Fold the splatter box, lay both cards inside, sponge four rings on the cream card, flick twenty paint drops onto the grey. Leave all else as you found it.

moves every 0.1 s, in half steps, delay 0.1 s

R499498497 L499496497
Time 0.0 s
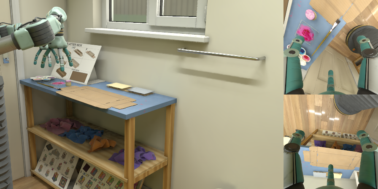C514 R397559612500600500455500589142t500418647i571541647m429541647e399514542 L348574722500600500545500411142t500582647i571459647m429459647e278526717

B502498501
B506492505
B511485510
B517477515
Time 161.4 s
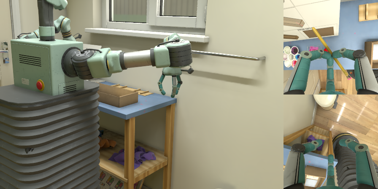C514 R537585592500600499423500436053t500465647i530517647m471517647e535529521 L387567741518595527596489475002t500513632i506496632m495495633e325541686

L512522470474458496500
L510522469475458497500
L510522469475458497500
L510524469474458496500
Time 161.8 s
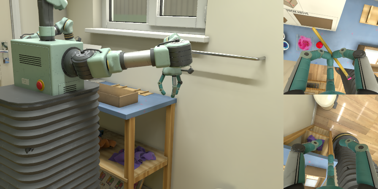C514 R537585592500600499423500436053t500465647i530517647m471517647e535529521 L389571736514598516599485501002t500513632i506496632m495495633e328541688

Re500498504 L511524468474458496500e515506506
L510524469474458496500e510506502
L510524469474458496500e511510504
L510524469474458496500
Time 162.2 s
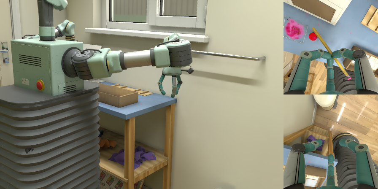C514 R537585592500600500423500436053t500465647i530517647m471517647e535529521 L390575731514599505595485527002t500513632i506496632m495495633e330543688

L510524469474458496500
L508524469474456496500
L508524469474456496500
L508524469474458496500
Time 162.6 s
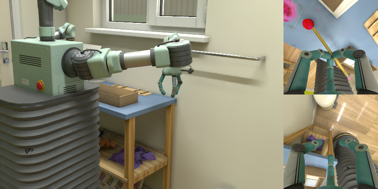C514 R537585592500600499423500436053t500465647i530517647m471517647e534529521 L392580726516598494585489552002t500513632i506496632m495495633e331546689

L510524469474458496500
L510522469475460497500
L508520473477464498500
L504514478484472498500
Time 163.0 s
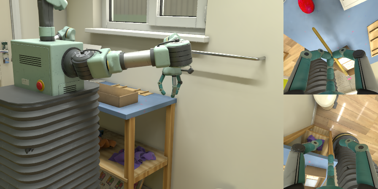C514 R537585592500600499423500436053t500465647i530517647m471517647e534529521 L394584721521596484570497572002t500513632i506496632m495495633e330551688

L501508486490482498500
hold
L500500496498498499500
hold
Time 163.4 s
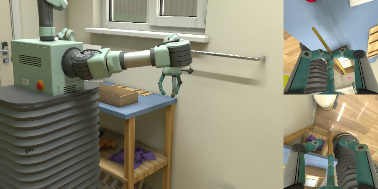C514 R537585592500600499423500436053t500465647i530517647m471517647e534529521 L395586719524595480562501579002t500513632i506496632m495495633e330554688

hold
L501594496526498532500e514542497
L502658494544496552500
L500576494520498525500
L496426499482500476500
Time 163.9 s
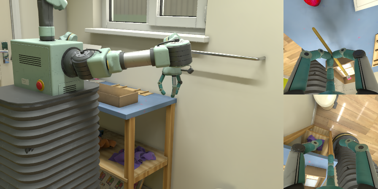C514 R537584592500600499423500436053t500465647i530517647m471517647e535529521 L395598719511599490561501579002t500513632i506496632m495495633e331559688

L491366484467500457500
L487404463
L488464444490502487500
L490490444
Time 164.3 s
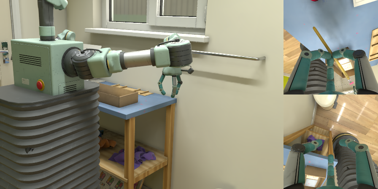C514 R537585592500600499423500436053t500465647i530517647m471517647e535529521 L394587716522596482561501579002t500513632i506496632m495496633e328555687

L494498461
hold
hold
hold
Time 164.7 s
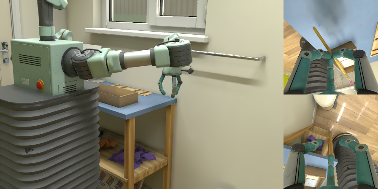C514 R537585592500600499423499436053t500465647i530517647m471517647e535529521 L393586709524595480561501579002t500513632i506496632m495496633e324557685

L499498497
hold
L499498497502500501500
L499496497504502506500
L499496497509502510500
L499496497511502511500
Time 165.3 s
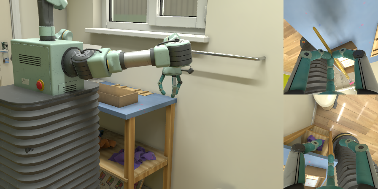C514 R537585592500600499423500436053t500465647i530517647m471517647e535529521 L393586709523596481561501579002t500513632i506496632m495496633e324556685

hold
L499498497504500506500
L501550496516500519500e518522503
L504644495541500548500e541552505
